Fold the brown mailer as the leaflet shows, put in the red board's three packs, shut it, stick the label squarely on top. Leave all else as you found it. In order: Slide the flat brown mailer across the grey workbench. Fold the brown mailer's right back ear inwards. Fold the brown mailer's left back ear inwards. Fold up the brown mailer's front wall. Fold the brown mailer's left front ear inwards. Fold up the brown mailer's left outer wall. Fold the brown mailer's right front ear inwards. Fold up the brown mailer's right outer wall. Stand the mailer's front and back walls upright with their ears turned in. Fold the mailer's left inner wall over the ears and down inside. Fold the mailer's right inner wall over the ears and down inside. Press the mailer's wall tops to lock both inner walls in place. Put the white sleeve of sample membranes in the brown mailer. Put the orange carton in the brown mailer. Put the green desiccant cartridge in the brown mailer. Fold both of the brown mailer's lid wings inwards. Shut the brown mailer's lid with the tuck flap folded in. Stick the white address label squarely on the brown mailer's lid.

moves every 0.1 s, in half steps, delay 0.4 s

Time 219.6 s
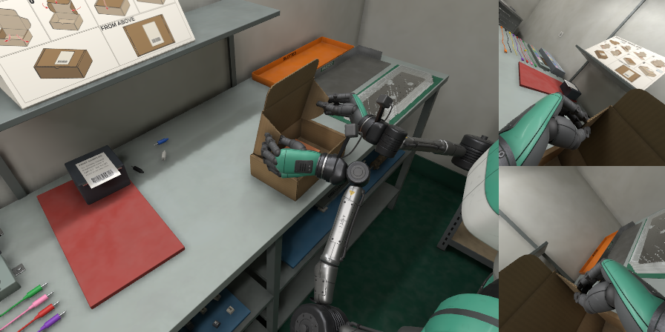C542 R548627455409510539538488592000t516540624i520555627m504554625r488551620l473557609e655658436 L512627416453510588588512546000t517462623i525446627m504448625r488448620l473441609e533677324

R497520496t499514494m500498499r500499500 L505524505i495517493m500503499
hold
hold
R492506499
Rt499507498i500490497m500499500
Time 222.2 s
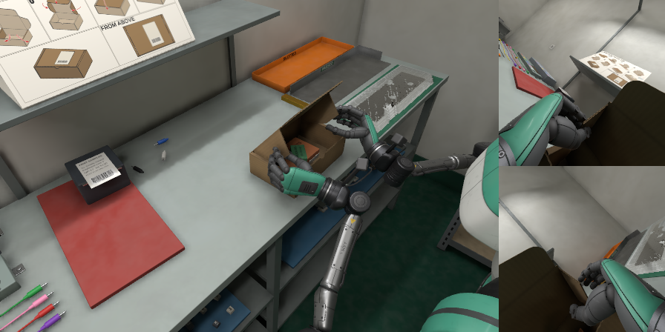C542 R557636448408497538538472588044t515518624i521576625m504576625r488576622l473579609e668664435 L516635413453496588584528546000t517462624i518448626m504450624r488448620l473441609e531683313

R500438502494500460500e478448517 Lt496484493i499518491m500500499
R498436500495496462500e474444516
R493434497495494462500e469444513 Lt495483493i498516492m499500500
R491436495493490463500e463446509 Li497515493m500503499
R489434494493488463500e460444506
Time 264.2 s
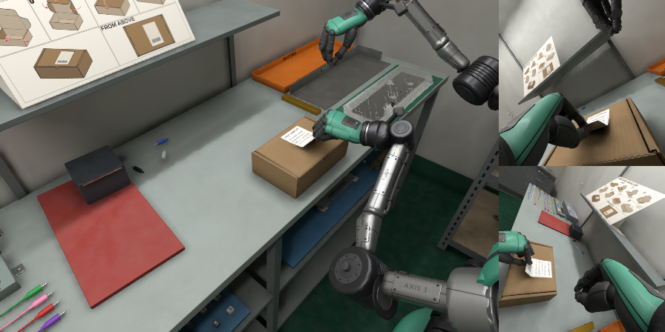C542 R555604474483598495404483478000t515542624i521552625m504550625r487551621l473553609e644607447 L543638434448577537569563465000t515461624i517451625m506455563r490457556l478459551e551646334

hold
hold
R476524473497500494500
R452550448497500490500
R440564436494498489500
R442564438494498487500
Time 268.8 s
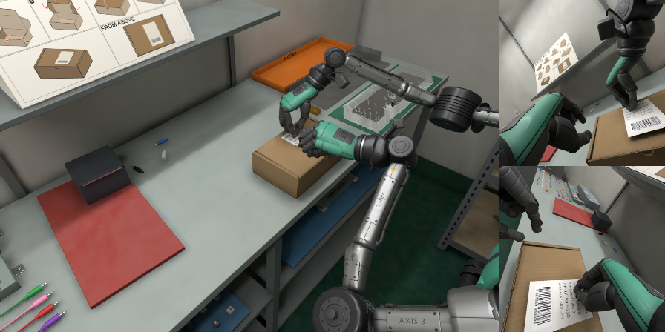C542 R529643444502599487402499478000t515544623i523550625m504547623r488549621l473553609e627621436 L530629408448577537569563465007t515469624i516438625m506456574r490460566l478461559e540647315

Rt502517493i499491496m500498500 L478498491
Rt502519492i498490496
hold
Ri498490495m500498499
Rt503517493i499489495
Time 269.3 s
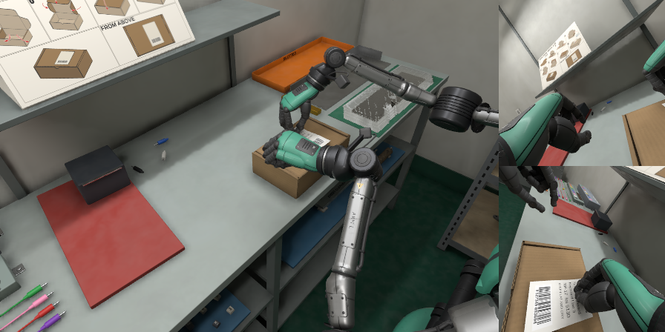C542 R529643444502599487402499478000t515543623i522551625m504547623r488550621l473553609e627621436 L511627398448577537569563465007t515469624i516438625m506456574r490460566l478461559e534643297

L497504505
L497504507
hold
Rt502511495i498493497m500499500
Rt501502499i499498499m500502502
Rt500498500i499500500
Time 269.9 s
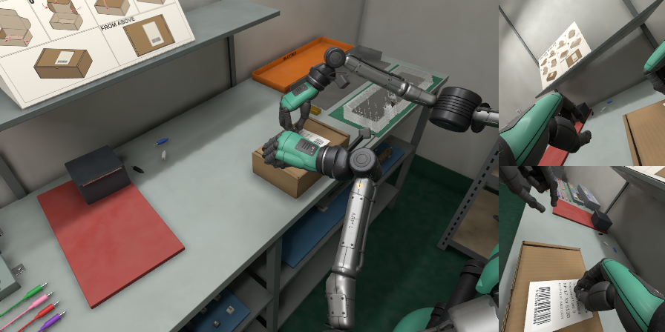C542 R529643444502599487402499478000t514545623i522551625m504547623r488550620l473553609e627621436 L511627398448577537569563465007t515469624i516438625m506456574r490460566l478461559e535643297

R503518504m500502502
R504512501t500501499i499499500
R504506501t501510496i499494498m500500501
R504498501t502518493i499490496m500498500 L498502502
R508492497t502518492i499489495m500497499
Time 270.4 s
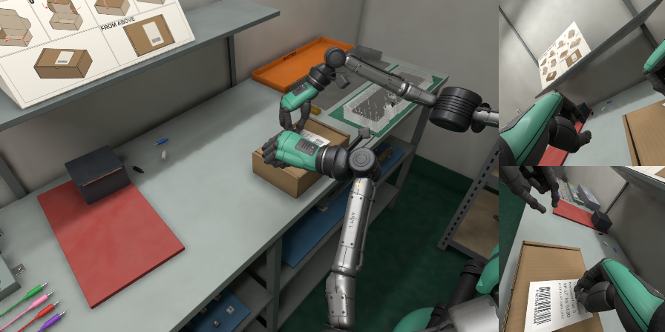C542 R529643444502599487402499478000t514543623i522551625m504547623r488550621l473553609e627621436 L511627399448577537569563465007t515469624i516438625m506456574r490460566l478461559e535644297

R516482488t503517493i498489495m501497498 L500500500
R525480478
R530494471
R527512476t502509496i499491497m500498500
R514520486t501500500i500496499m500500501
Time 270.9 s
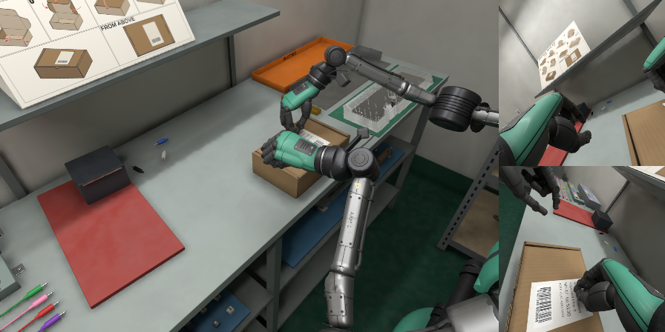C542 R530642444503599487402500478000t514546622i523551625m503548624r487551621l473553609e627621436 L511628399448577536569563465007t515469624i516438625m506456574r490460566l478461559e535644297

R503520495t500497501i500498500m499501501
R500518500t500498500i499498499
R502518500i499498499
R502518502
R502516502
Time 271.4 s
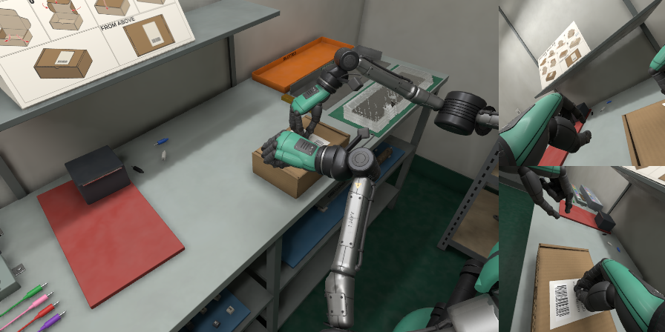C542 R536642439503599487402500478000t515545623i522553626m504549625r487551621l473553609e633626438 L511627399448577537569563465007t515469624i516438625m506456574r490460566l478461559e535644297

R502510502
R502502502
R504494499
R509486495
R520480483
R527484474m501500500
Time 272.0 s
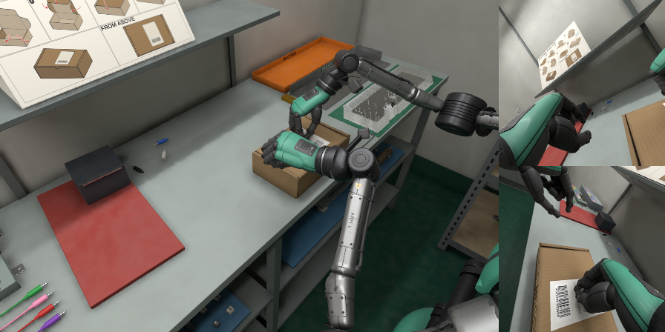C542 R536643438502599487402499478000t515544623i522552626m503548624r488550621l473553609e633626438 L511627399448577537569563465007t515469624i516438625m506456574r490460566l478461559e535644297

R528500474
R523514478
R512522488
R503520495
R500518500
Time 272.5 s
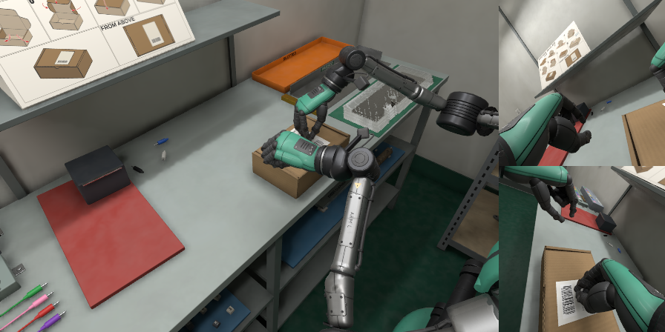C542 R539640435503599487402500478000t514543623i522552626m503550625r487551621l473553609e636627439 L511627399448577537569563465007t515469624i516438625m506456574r490460566l478461559e535644297

R500520502
R502520502
R502516502
R502510502
R502502502
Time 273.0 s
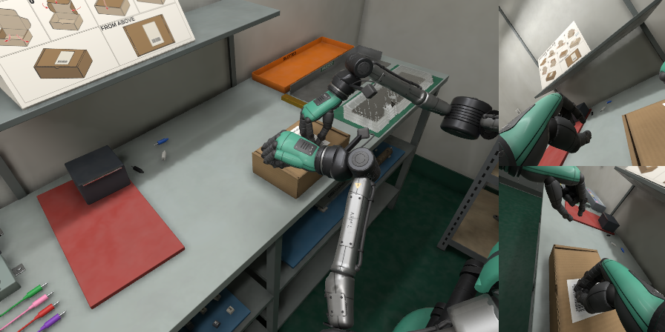C542 R542643432502599487402499478000t515543623i522552626m504549624r488551621l473553609e640630440 L511627399448577537569563465007t515469624i516438625m506456574r490460566l478461559e535643297

R502494502
R502484502
R500470500
R500464500
R500478500
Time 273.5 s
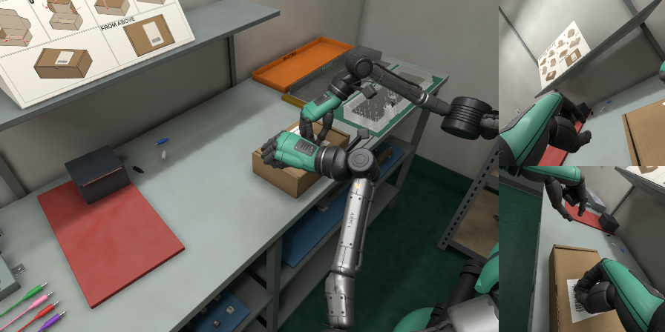C542 R542643432503599487402500478000t515543623i522552626m504549624r488551621l473553609e639630440 L511628399448577536569563465007t515469624i516438625m506456574r490460566l478461559e535644297

Rm500499500e501490504
R500500498
hold
R503490504t501500500m500501500r500501500l500501500 L497498496t499504500i499495500
R510462515t500492501i500506501m500507501r500508501l499507501 L490492487t499510500i499490500
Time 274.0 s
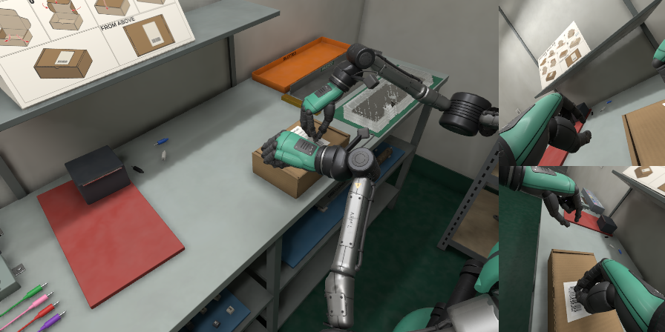C542 R542637433503599487402500478000t514543623i522552626m504550625r487551621l473553609e638627440 L511627399448577537569563465007t515469624i516438625m506456574r490460566l478461559e535644297

R525442531t500482501i501515501m500515501r500517501l499515501 L483486480t500511500i500488500
R542450552t500478501i500523501m500523501r500520500l500519500 L480484477i500492500
R557468573i499515499m500516499r500513499l501514499 L480484477
R564476582i499508499m500509499r500508499l501509499 L481482479
R565478584 L481484481
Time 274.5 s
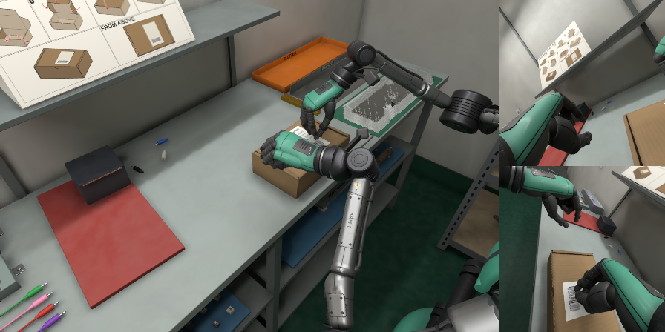C542 R543634434503599486402500478000t515541623i522553626m504552625r487553622l472555610e638625441 L510627398448577536569563465013t515473624i515434625m506456574r490460566l478461559e534643296

R563478584i500500499 L488492488
R562478582
R562478582
R557480571
R532488542
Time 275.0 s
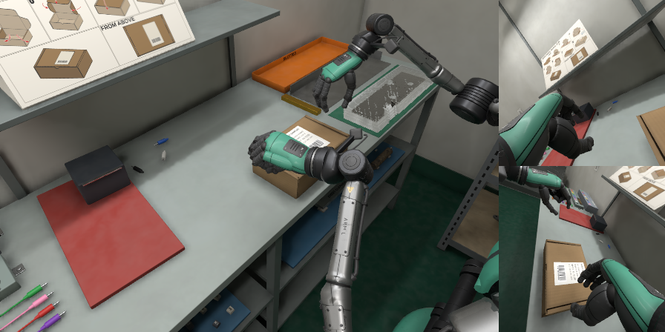C542 R557625452503599487402500478040t515520624i521574626m504574625r487574621l473576609e646621446 L505623392448577537569563465024t515480624i515426625m506456574r490460566l478461559e533641290

R510494513
hold
hold
hold
hold
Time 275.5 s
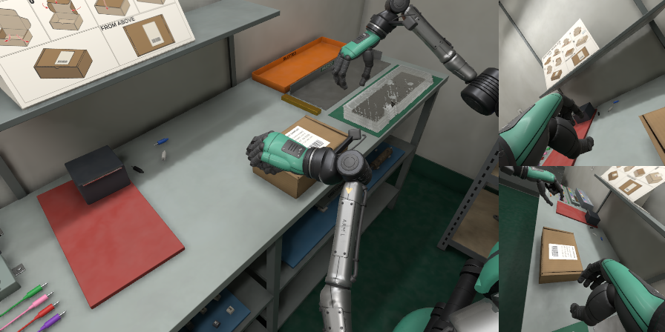C542 R571620471503599486402500478040t515519624i521574625m504574625r487575621l473576609e653616449 L504622392448577536569563465025t515480624i515426625m506456574r490460566l478461559e533640290

L502498498
L504496497
hold
hold
hold
hold
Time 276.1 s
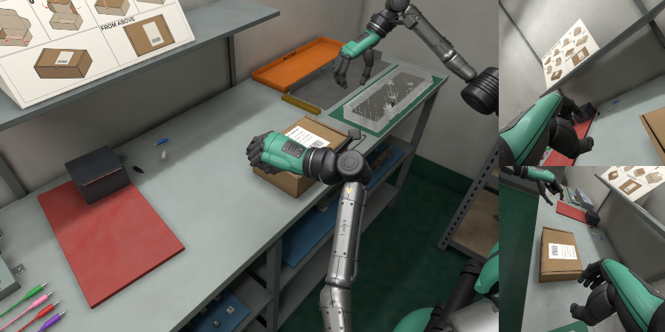C542 R571620471503599487402500478040t515519624i521574625m504574625r487575621l473576609e653616449 L504622392448577537569563465025t515480624i515426625m506456574r490460566l478461559e533640290

hold
hold
hold
hold
hold
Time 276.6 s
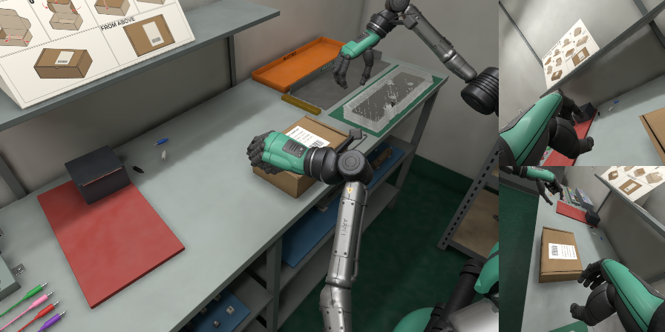C542 R571620471503599487402500478040t515519624i521574625m504574625r487575621l473576609e653616449 L504622391448577536569563465025t515480624i515426625m506456574r490460566l478461559e533640290

hold
hold
hold
hold
hold
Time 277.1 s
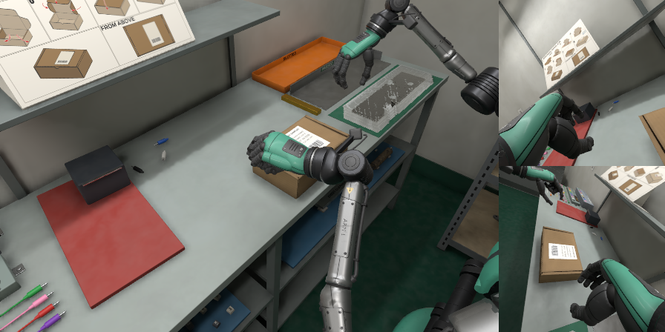C542 R571620471503599487402500478040t515519624i521574625m504574625r487575621l473576609e653616449 L504622391448577536569563465025t515480624i515426625m506456574r490460566l478461559e533640290

done
